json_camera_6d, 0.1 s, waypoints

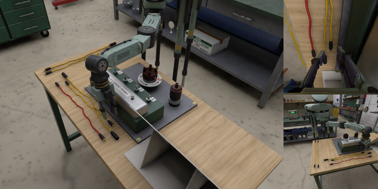R -150 84 1081, 12 83 54, 77 -43 48, 36. Base. Camera 864, 1 -74 -67
{"arm": {"position": [-0.150, 0.084, 1.081], "rotation": [-0.629, -0.358, 0.690, 0.768, -0.425, 0.479], "gripper": 0.036}, "base": [0.000, 0.000, 0.000]}

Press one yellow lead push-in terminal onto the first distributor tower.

{"arm": {"position": [-0.149, 0.089, 1.086], "rotation": [-0.629, -0.356, 0.691, 0.768, -0.424, 0.481], "gripper": 0.036}, "base": [0.000, -0.001, 0.000]}
